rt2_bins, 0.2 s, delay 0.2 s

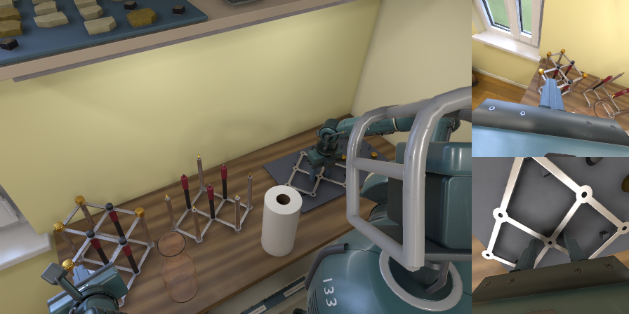R 298 -547 31, 0 1 -100, -64 -77 0, 52. L 537 205 317, 82 -30 -49, -34 -94 1, 0. Base. Camera 123 308 906, 38 -62 -69, -85 -52 -1

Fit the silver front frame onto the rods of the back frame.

0 128 128 129 128 128 126 204 128 128 128 128 128 128 255 128 128 128
